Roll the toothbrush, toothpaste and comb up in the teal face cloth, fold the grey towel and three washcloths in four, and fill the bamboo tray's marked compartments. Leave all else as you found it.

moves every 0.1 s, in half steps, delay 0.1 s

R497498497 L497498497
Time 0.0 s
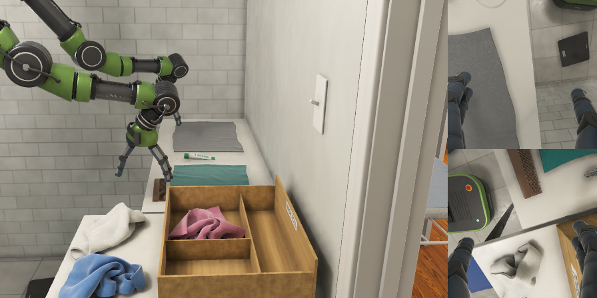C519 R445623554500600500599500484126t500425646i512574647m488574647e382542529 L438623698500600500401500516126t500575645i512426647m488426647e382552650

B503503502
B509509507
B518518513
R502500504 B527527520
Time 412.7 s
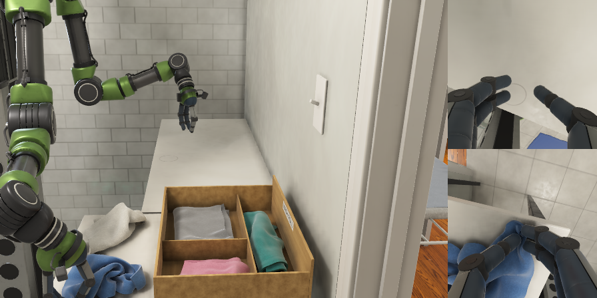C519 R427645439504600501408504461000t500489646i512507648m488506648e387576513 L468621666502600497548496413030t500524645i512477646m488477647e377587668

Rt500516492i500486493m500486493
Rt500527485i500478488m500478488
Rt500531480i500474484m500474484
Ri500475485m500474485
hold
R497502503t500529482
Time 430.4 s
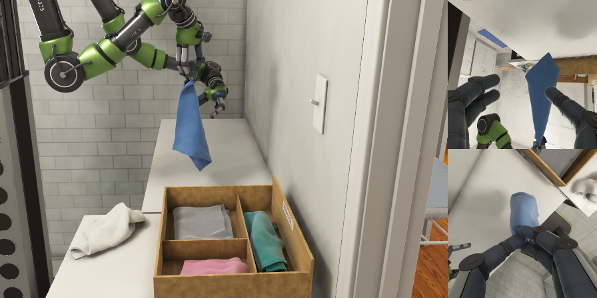C519 R477557584502600502435503424000t500492644i512504646m488503646e394551559 L483603650463550422590500457059t500539645i512462646m488462647e410542679

hold
hold
hold
hold
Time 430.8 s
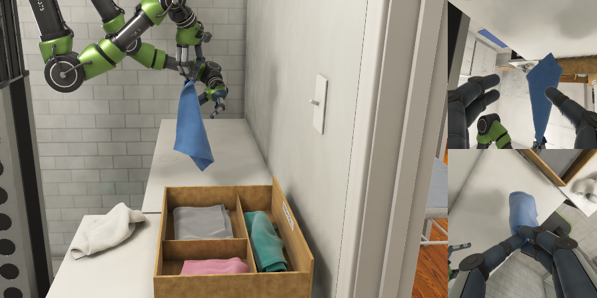C519 R477557584502600502435503424000t500492644i512504646m488503646e394551559 L483603650463550422590500457059t500539645i512462646m488462647e410542679

hold
hold
hold
hold
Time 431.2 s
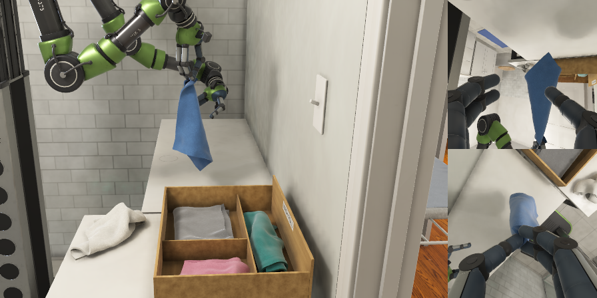C519 R477557584502600502435503424000t500492644i512504646m488503646e394551559 L483603650463550422590500457059t500539645i512462646m488462647e410542679

hold
hold
hold
hold
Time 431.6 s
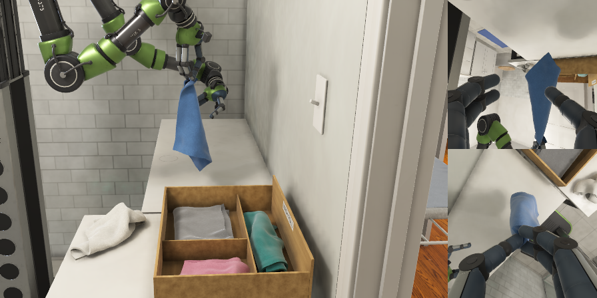C519 R477557584502600502435503424000t500492644i512504646m488503646e394551559 L483603650463550422590500457059t500539645i512462646m488462647e410542679

hold
hold
hold
hold
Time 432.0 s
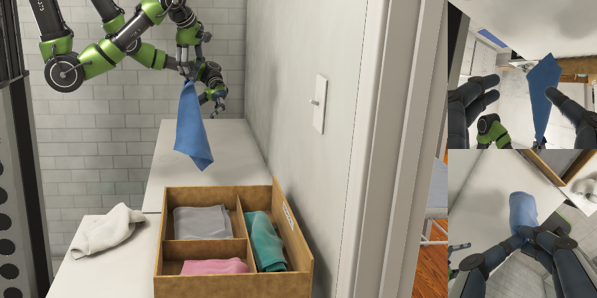C519 R477557584502600502435503424000t500492644i512504646m488503646e394551559 L483603650463550422590500457059t500539645i512462646m488462647e410542679

hold
hold
hold
hold
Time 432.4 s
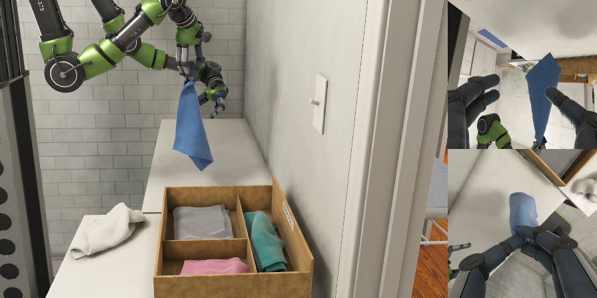C519 R477557584502600502435503424000t500492644i512504646m488503646e394551559 L483603650463550422590500457059t500539645i512462646m488462647e410542679

hold
hold
hold
hold
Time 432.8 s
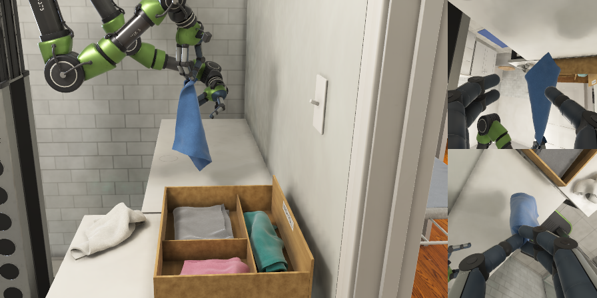C519 R477557584502600502435503424000t500492644i512504646m488503646e394551559 L483603650463550422590500457059t500539645i512462646m488462647e410542679

hold
hold
hold
hold
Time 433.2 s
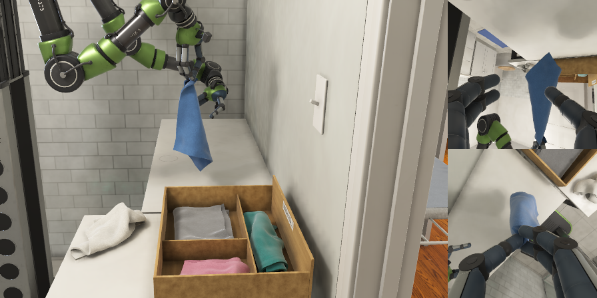C519 R477557584502600502435503424000t500492644i512504646m488503646e394551559 L483603650463550422590500457059t500539645i512462646m488462647e410542679

hold
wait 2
R503500508 L496498507504502498500t500493500i500507500m500507500
R510500522500502500500 L494496513508504497500t500497500i500502500m500502500
R514500532501504499500 L494494519510504495500t500486497i500510498m500511498
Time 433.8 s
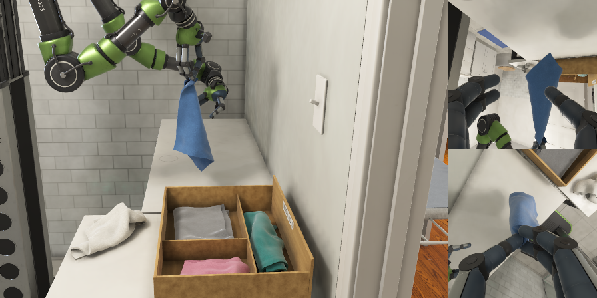C519 R477557584502600502435503424000t500492644i512504646m488503646e395551559 L483603650463550422590500457057t500538646i512464646m488463647e410542679

R517500537501506499500 L491494522511506494500t500495500i500505500m500505500
R520502540 L491494524511506494500t500496500m500505500
R522502541500506500500 L490494526514506494500t500498500i500502500m500502500
R523504546500506500500 L490494526515506492500t500485496i500511498m500511498
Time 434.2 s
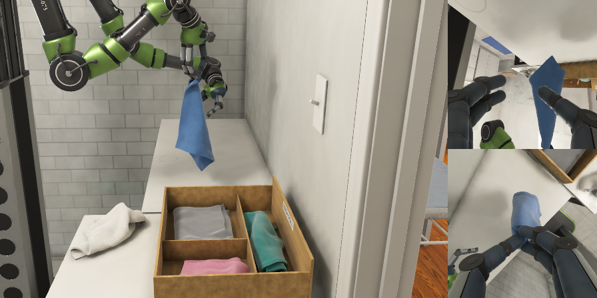C519 R481557590502600503433504426000t500492644i512504646m488504646e397551561 L481603654462556427589500454041t500529645i512471646m488471646e408543679

R525502547501506499500 L487494526517508491500t500497500i500502500m500502500
R525504550501506499500 L486494528518508489500t500492498i500507499m500508499
R528504552501506499500 L484494529518510489500t500508502i500496501m500496501
R529506554501506499500 L485496532519510488500t500507502
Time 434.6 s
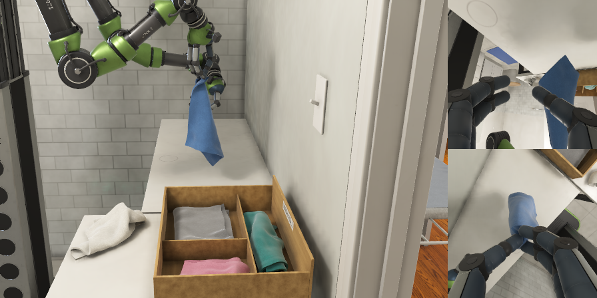C519 R485558598502600503430504429000t500492644i512504646m488504646e401550564 L480602659462565434587500450028t500522644i512476645m488477646e405545679

R531506555499506499500 L485496532521510486500
R534506561500506500500 L482496535522510488500i500498501
R540506566501506499500 L481496536523512486500
R545506573501508499500 L476496538523512483500
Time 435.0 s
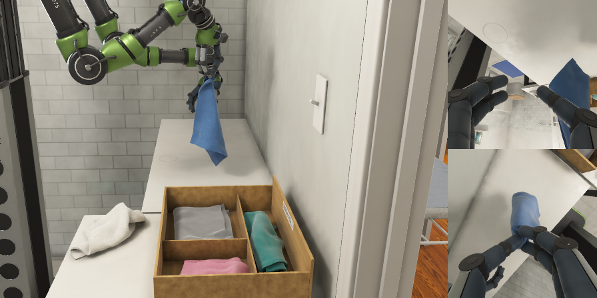C519 R491560608502600502427503431000t500492644i512504646m488504646e407547568 L477602665464575444584500445038t500528645i512473646m488474646e401546678

R546506577 L475496539523514480500
R543508572501506499500 L472496537524514479500
R537512561501506499500 L471498535526514478500
R523518540501506499500 L470498527529514475500
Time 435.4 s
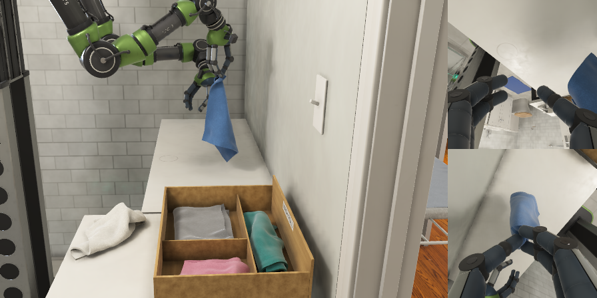C519 R499561621503600502425503434000t500492644i512504646m488504646e414544574 L474602672469586458579499439038t500528646i512472647m488473646e395549677

R511528518500506497500 L470500518528514472500
R498540496501506499500 L471502508530512470500
R489554476500506500500 L472506504528510472500
R481558461500506500500 L476506497523506478500
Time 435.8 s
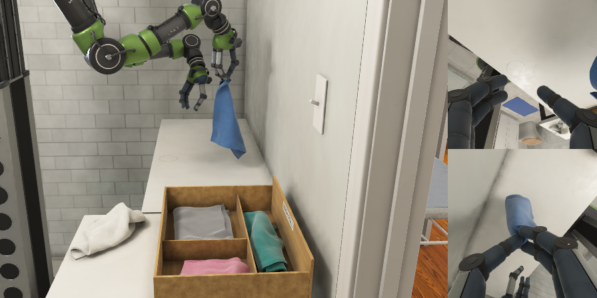C519 R502567626503600502422504437000t500492644i512504646m488504646e414543576 L469603677483596478574497432038t500528646i512472647m488473646e382552671

R476558452500506500500 L480506492516502482500
R473552443501508499500 L482504487511498488500
R472548442501510499500 L485502487508498491500
R477532457 L489500488
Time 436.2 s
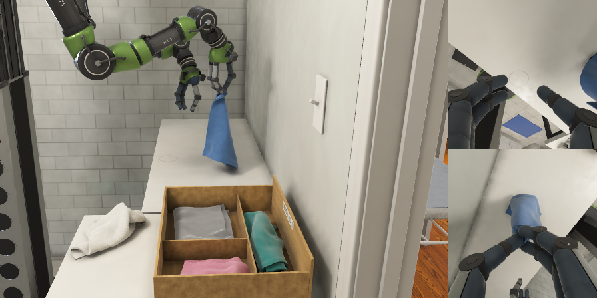C519 R499576619503600502420504440000t500492644i512504646m488504646e408546572 L466604676492599487572497431038t500528646i512472647m488473646e375553669

R486516477
R494504492
R499500499497500500500
hold
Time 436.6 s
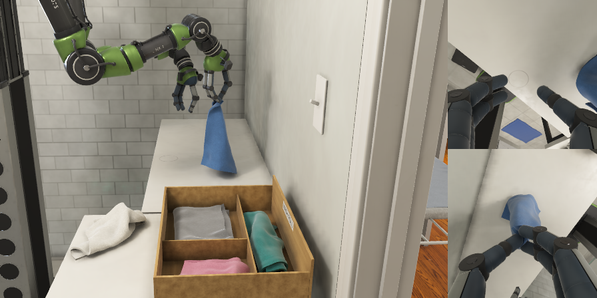C519 R496580613504600503418505443000t500492644i512504646m488504646e404548569 L465604675494599489573497431038t500528646i512472647m488473646e373553668

hold
hold
hold
hold
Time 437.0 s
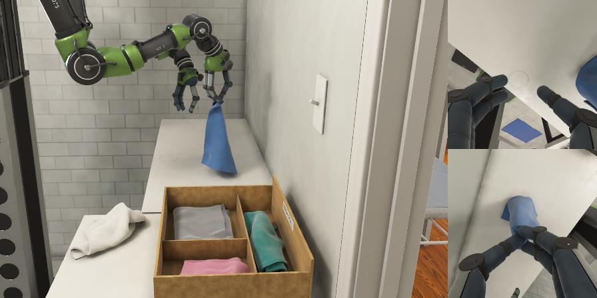C519 R497580614503600501418504442000t500492644i512504646m488504646e404548569 L465604675494599489573497431038t500528646i512472647m488473646e373553668

R496496499 L497500497
R496496499 L498500496
hold
hold
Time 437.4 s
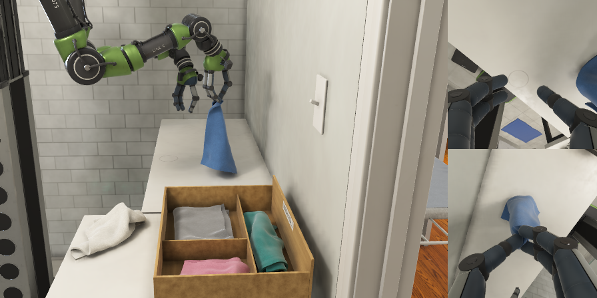C519 R496580614503600502418504442000t500492644i512504646m488504646e404548569 L465604675494599489573497431038t500528646i512472647m488473646e373553668

hold
hold
hold
hold
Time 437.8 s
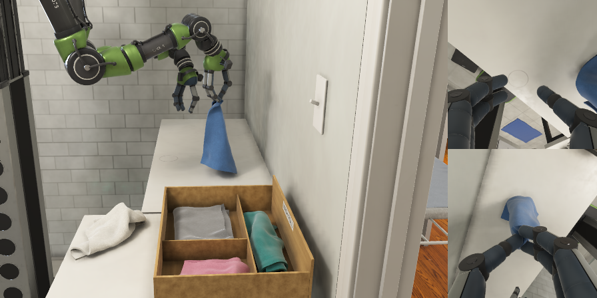C519 R496580614503600502418504442000t500492644i512504646m488504646e404548569 L465604674494599489573497431038t500528646i512472647m488473646e373553668

R489516476501504501500 L494500495503498497500
R478534456501506501500 L491500489505498494500
R470550441501508501500 L488500484507496493500
R469552439501510499500 L489500479508496491500
